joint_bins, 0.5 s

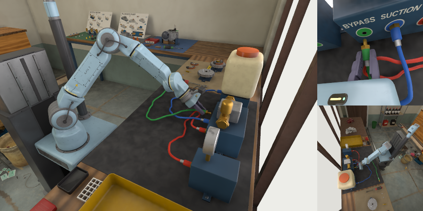R joints -59 38 -35 99 130 -9 88, 637 305 915, 78 3 -63, 3 -100 -1, 16. Torso joints 394. Base. Camera 787 -388 1405, -40 73 -55, 88 47 -1

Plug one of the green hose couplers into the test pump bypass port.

138 129 138 121 130 124 124 0 128 128 128 128
